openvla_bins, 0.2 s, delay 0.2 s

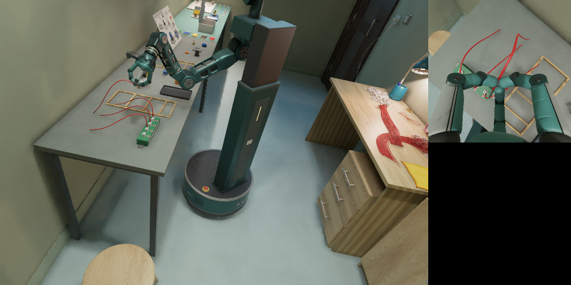R -374 -271 1208, -54 78 31, -14 -44 89, 5, tips 0 -13 136, 7 4 136, -10 6 136. Base. Camera 1620, 16 -77 -62

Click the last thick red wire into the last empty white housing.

128 128 128 128 128 128 0 128 128 128 128 128 128 127 128 128 111 128 138
